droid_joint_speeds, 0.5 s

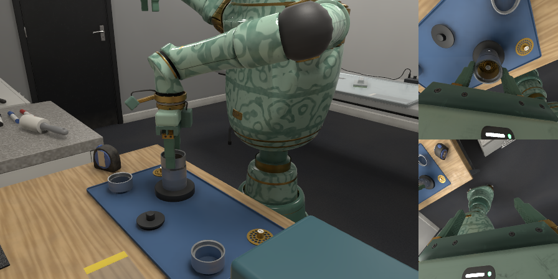R joints 137 48 -92 112 -103 135 -162, 353 -212 415, -1 0 -100, 0 -100 0, 110. L joints 100 47 -108 111 113 -89 60, 440 215 96, 0 1 -100, -50 -87 -1, 57. Torso joints 358. Base. Camera 670 907 426, -39 -84 -37, -91 42 0

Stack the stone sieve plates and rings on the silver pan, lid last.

[0.00, 0.00, 0.00, 0.00, 0.00, 0.00, 0.00, 0.00, -0.02, -0.01, -0.01, -0.01, -0.03, 0.02, 0.00, 0.37, 0.000, 0.000, 0.000, 0.000]
